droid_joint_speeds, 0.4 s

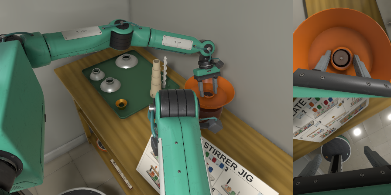R joints 98 51 -83 124 -78 98 -106, 461 -199 353, 0 0 -100, 0 -100 0, 110. L joints 83 19 -101 35 -54 70 -83, 812 189 147, 2 -46 -89, -100 0 -2, 57. Torso joints 759. Camera 332 -462 878, 19 68 -71, 96 -29 -2

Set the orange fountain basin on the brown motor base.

[0.00, 0.00, 0.00, 0.00, 0.00, 0.00, 0.00, 0.00, -0.04, -0.02, 0.01, -0.05, 0.00, -0.01, -0.03, 0.57, 0.000]
